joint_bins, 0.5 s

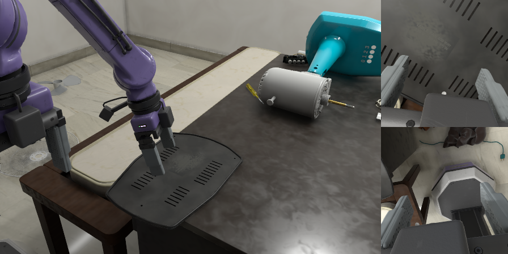R joints 122 2 75 78 92 103 -142, 457 78 203, 0 0 -100, 0 -100 0, 94. L joints 149 -8 -27 126 61 -26 -37, 433 391 44, 23 10 -97, 39 -92 0, 94. Torso joints 507. Camera 807 -81 489, -46 72 -52, 84 55 1

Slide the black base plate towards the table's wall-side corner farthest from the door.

128 128 128 128 128 128 128 255 120 140 133 125 129 143 117 255 128
